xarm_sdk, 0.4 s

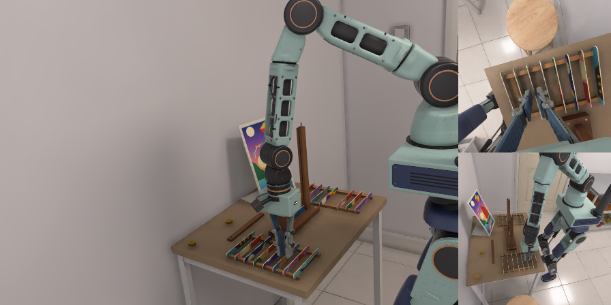R 369 218 43, 0 0 -100, 100 0 0, 14. Base. Camera -227 1105 703, 61 -72 -32, -78 -61 -12
arm.set_servo_cartesian([369.1, 217.6, 43.1, -179.9, -0.1, 90.2])
arm.set_gripper_position(86)
base.move(0.0, 0.0, 0.0)

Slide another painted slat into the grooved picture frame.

arm.set_servo_cartesian([368.9, 217.3, 27.9, -180.1, -0.1, 90.2])
